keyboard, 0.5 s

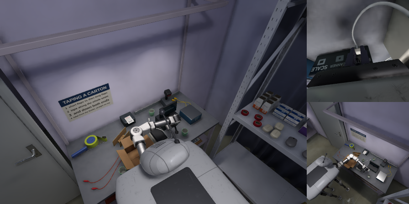R 132 1210 941, -21 93 30, -83 -1 -57, 16. Base. Camera 1253, -1 68 74, 100 1 0

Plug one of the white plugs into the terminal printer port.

> a7 w9 x7
